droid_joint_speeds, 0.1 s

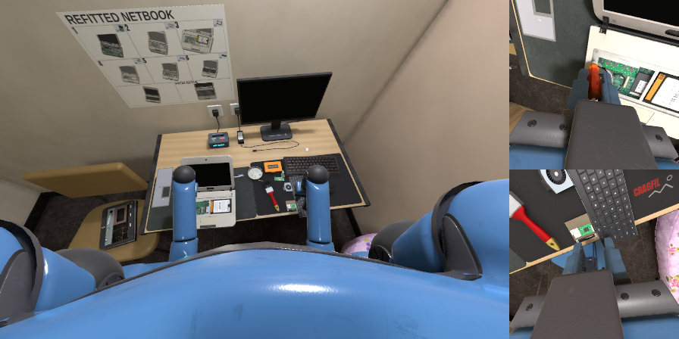R joints 6 -11 121 0 -111 5, 357 -243 859, 0 0 -100, -18 -98 0, 30. L joints 1 -4 113 -18 -107 -8, 404 287 856, 1 29 -96, -2 -96 -29, 20. Torso joints 705. Base. Head -5 60. Camera 96 -5 1614, 49 -4 -87, -8 -100 0

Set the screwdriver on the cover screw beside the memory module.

[0.00, 0.00, 0.00, 0.00, 0.00, 0.00, 0.69, -0.20, 0.00, -0.08, -0.28, 0.02, 0.20, 1.00, 0.000, 0.000, 0.000, 0.00, 0.00, 0.00]
